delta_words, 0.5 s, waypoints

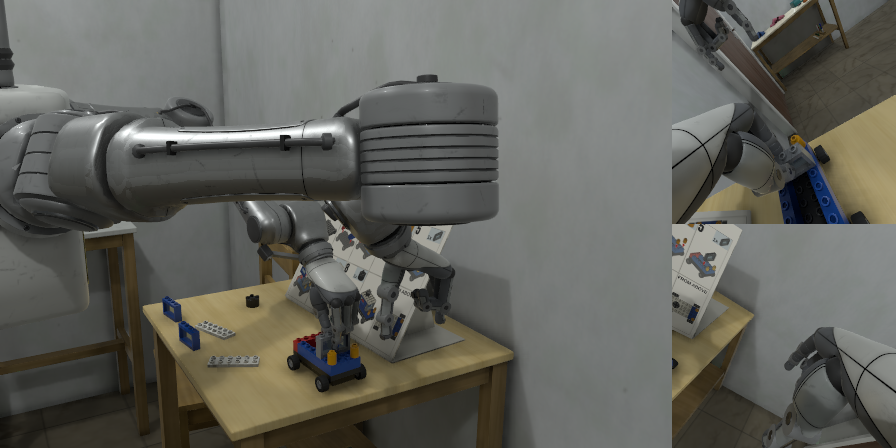R 111 371 874, -4 100 8, 88 0 47, 56, tips 11 2 134, 16 100 136, 7 47 80, -11 43 71. L -5 494 1069, 5 100 -5, -58 8 81, 0, tips 18 -45 133, 18 -56 135, 7 -49 68, -11 -47 60. Base. Camera 566, 0 25 97, 100 0 0

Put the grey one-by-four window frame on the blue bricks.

R right 1 close 1t500500500m500500500r500500500 L left 1 down 1 away 1 tipaway 0t505461478i508538475m500500500r500500500 B500500500
